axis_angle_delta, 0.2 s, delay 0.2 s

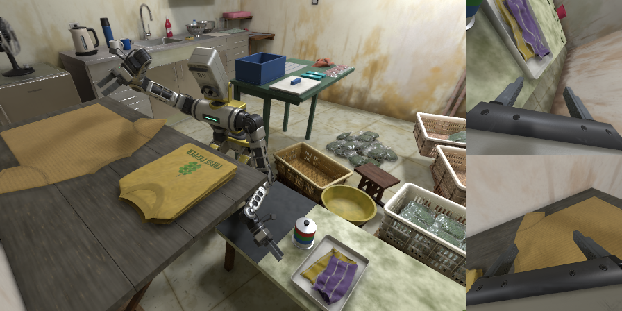R 515 -226 680, 81 -35 -46, -39 -92 1, 110. L 432 587 97, 21 89 -41, 69 17 71, 80. Base. Camera 1018 773 1003, -68 -47 -56, -56 83 -2

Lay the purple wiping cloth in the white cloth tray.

right position: 0.0 0.0 0.0
left position: 0.3 -0.5 -0.3; rotation: 0.49 -0.69 0.53 2.8
base: 0.0 0.0 0.0
